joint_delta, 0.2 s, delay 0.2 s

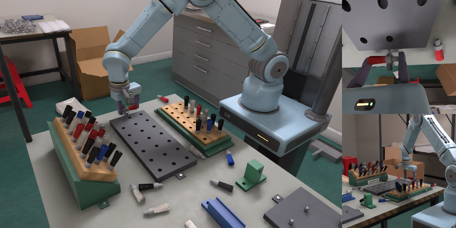R joints 16 45 -7 93 -6 50 42, 584 -195 836, 0 0 -100, 99 16 0, 61. Torso joints 466. Base. Camera 879 525 1307, -49 -69 -53, -83 56 3

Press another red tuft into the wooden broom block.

R491460529524459518415494 B500500500
